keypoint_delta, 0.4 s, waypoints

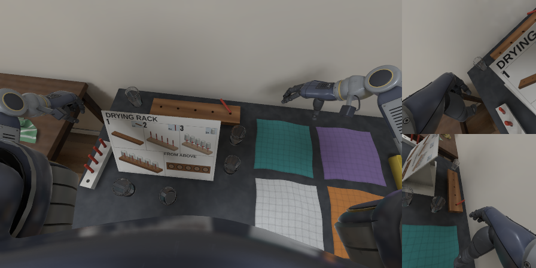R 355 548 366, 1 100 0, -76 0 65, 96, tips 15 -12 123, 21 106 124, 4 106 125, -13 107 122, -28 104 102. L -444 563 346, -8 100 -3, -21 -4 -98, 14, tips 15 -27 124, 15 -68 126, 6 -44 74, -10 -40 66, -21 -39 60. Base. Head 6 64. Camera 801, 0 90 43, 100 0 0

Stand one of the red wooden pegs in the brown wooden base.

R500500501t500500500i500500500m500500500r500500500 L497508404506499491478499482t500501500i500500500m500500499r500500500l500500500 B500500500 E500500
